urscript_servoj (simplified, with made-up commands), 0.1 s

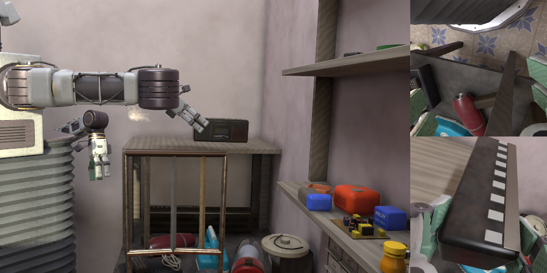R joints 91 61 -88 120 41 -99 -86, 615 -340 897, 60 -50 -62, -65 -76 0, 72. L joints 37 22 -59 119 58 -99 59, 362 -56 680, -11 -29 -95, 28 91 -31, 112. Torso joints 145. Camera -339 -1264 1016, 72 68 -12, 69 -72 2
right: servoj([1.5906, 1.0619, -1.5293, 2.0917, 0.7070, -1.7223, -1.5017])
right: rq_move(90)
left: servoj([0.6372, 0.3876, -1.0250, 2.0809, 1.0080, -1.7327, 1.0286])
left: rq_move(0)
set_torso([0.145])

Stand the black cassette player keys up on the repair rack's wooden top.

right: servoj([1.6381, 0.9540, -1.5454, 2.0727, 0.7181, -1.7212, -1.5162])
right: rq_move(112)
left: servoj([0.6399, 0.3859, -1.0225, 2.0842, 1.0113, -1.7374, 1.0322])
set_torso([0.142])
